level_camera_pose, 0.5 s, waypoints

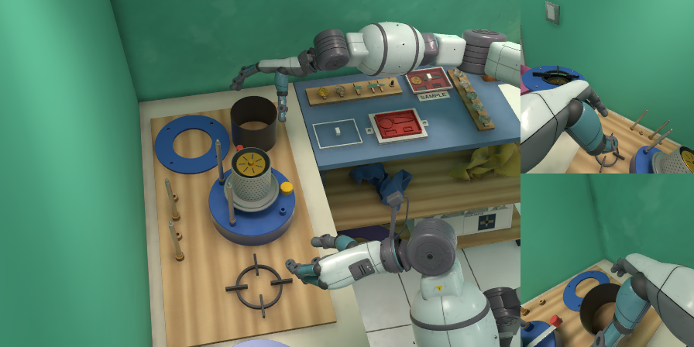R -18 1099 1046, -44 76 -47, -73 0 69, 119, tips 21 -32 142, 30 146 144, 6 146 144. L 83 970 511, -53 64 55, 73 0 69, 31, tips 21 -23 153, 22 -94 155, 9 -55 93. Base. Camera 2049, -1 81 59, 100 1 0
R495775512456576453427500569119t500500500i500500500m500500500 L521742378447564555573500569031t500500500i500500500m500500500 B500500500

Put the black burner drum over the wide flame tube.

R496775513456577453428500569119t500503501i500498501
